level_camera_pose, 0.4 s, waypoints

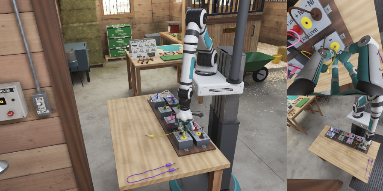R 209 766 1118, 0 100 0, -96 0 -29, 7, tips 0 -11 147, 26 -8 109, 8 10 147, -7 9 147, -26 -8 108. Base. Camera 891, -2 42 91, 100 5 0
R552691530500600500404500471007t500500500i500500500m500500500r500500500l500500500 B500500500

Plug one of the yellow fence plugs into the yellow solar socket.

R552691530500600500404500471000t500504499m495494497r506492496
